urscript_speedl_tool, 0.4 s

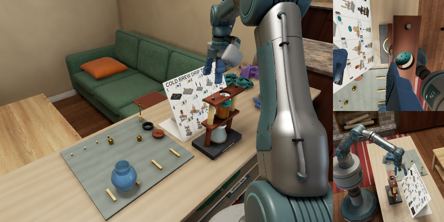R 212 399 815, 5 99 -9, 40 -10 -91, 74. Base. Camera 713, 0 56 83, 100 0 0

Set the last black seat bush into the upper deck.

speedl(in_tool([-0.225, -0.140, -0.018, -0.03, -0.14, 1.24]), a=5)
rq_move(45)
set_base([0.000, 0.000, 0.000])
